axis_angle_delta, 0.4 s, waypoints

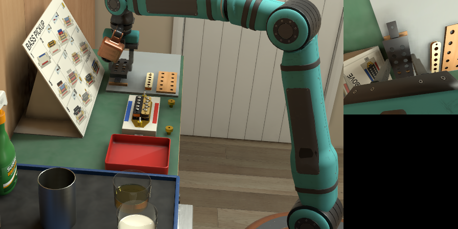R 710 -309 46, 0 0 -100, -100 -5 0, 54. Camera 448 1371 858, 4 -86 -50, -99 -9 7

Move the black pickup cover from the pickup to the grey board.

position: 0.0 0.0 -1.5; rotation: -0.94 -0.05 0.35 0.1; gripper: 4.1
